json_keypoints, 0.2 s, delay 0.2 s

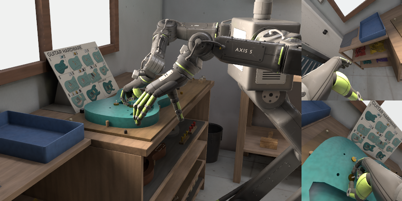R 508 -70 52, 0 0 -100, 81 -59 -1, 12, tips 13 27 108, 18 63 108, 7 45 62, -9 42 56, -22 42 51. L 419 421 184, 0 0 -100, -99 -11 0, 96, tips 15 12 123, 21 -106 124, 4 -106 125, -13 -107 122, -28 -104 102. Base. Camera 468 1281 496, -3 -96 -29, -100 3 1
{"right": {"points": [508.5, -70.9, 171.7, 495.3, -61.2, 51.8, 520.8, -79.7, 51.6], "thumb": [13.0, 27.5, 107.7], "index": [18.3, 63.5, 108.3], "middle": [6.6, 44.6, 62.5], "ring": [-9.4, 42.1, 56.4], "little": [-21.8, 41.7, 50.7]}, "left": {"points": [419.1, 420.7, 304.0, 361.2, 414.2, 184.1, 476.4, 427.5, 183.9], "thumb": [15.0, 12.0, 123.1], "index": [21.1, -105.7, 124.2], "middle": [4.0, -106.2, 125.3], "ring": [-12.5, -106.9, 121.5], "little": [-28.1, -104.4, 102.2]}, "base": [0.0, 0.0, 0.000]}

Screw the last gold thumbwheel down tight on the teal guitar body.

{"right": {"points": [508.4, -71.0, 178.6, 494.6, -60.6, 58.7, 521.7, -80.4, 58.5], "thumb": [12.9, 27.0, 106.5], "index": [19.4, 66.6, 108.3], "middle": [6.6, 44.6, 62.4], "ring": [-9.4, 42.1, 56.6], "little": [-21.3, 40.8, 51.3]}, "left": {"points": [418.9, 420.9, 304.0, 361.0, 414.2, 184.2, 476.3, 427.6, 183.9]}}
